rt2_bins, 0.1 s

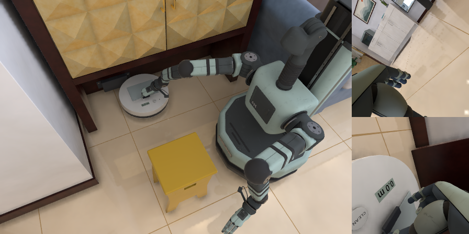R 508 -551 129, -1 -43 -90, 100 -1 0, 40, tips 13 2 105, 13 73 106, 5 37 61, -8 34 55. L 430 355 177, 33 16 -93, -89 -27 -36, 81, tips 13 10 103, 18 -89 104, 3 -89 105, -11 -90 102. Camera 756 441 1431, -23 -49 -84, -91 41 1

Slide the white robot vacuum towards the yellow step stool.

0 128 128 128 128 128 128 108 128 128 128 128 128 128 128 128 128 128 128 128 128 128 128 128 128 128 0 128 128 128 128 128 128 128 128 128 128 128 128
